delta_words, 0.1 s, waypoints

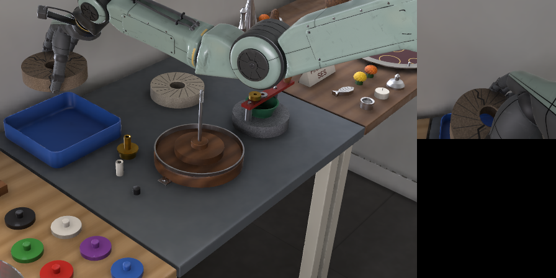R -309 674 1284, -34 94 -5, -28 -5 96, 115, tips 20 -15 146, 28 135 144, 5 134 146, -17 128 145. Base. Camera 854, 2 55 84, 100 -4 0

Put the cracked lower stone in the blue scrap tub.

R right 1 up 4 away 1 tipaway 0t497545501i499459508m501478502r502489502 B500500500
